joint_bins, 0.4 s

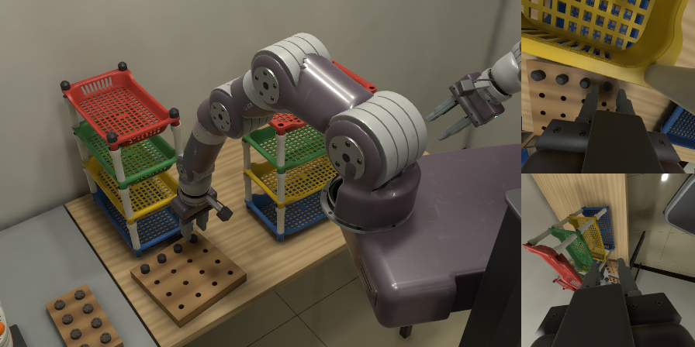R joints 2 -9 78 92 93 31 -29, 391 -88 346, 32 50 -80, -78 -34 -53, 35. L joints 32 78 44 30 0 18 0, 466 439 72, 16 10 -98, 53 -85 0, 34. Torso joints 946. Base. Camera -505 431 1037, 76 -12 -64, -17 -98 -2

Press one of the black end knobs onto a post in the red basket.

128 128 128 128 128 128 128 94 128 158 108 113 128 134 128 92 128 128 128 128
